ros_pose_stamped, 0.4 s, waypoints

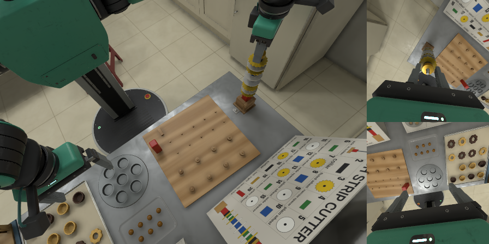R 603 -92 1047, 0 0 -100, 0 -100 0, 110. L 582 454 1044, 0 0 -100, 43 -90 0, 38. Camera 816 95 1457, -42 15 -90, 57 81 -13
right_pose: {position: {x: 0.6031, y: -0.0922, z: 1.0466}, orientation: {x: 1.000, y: 0.000, z: -0.001, w: 0.001}}
right_gripper: {position: 0.1100}
left_pose: {position: {x: 0.5823, y: 0.4544, z: 1.0440}, orientation: {x: -0.975, y: -0.220, z: 0.000, w: 0.000}}
left_gripper: {position: 0.0380}

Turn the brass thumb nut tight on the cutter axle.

right_pose: {position: {x: 0.6031, y: -0.0920, z: 1.0469}, orientation: {x: 1.000, y: 0.000, z: -0.001, w: 0.001}}
left_pose: {position: {x: 0.5822, y: 0.4547, z: 1.0439}, orientation: {x: -0.803, y: -0.596, z: 0.001, w: 0.000}}
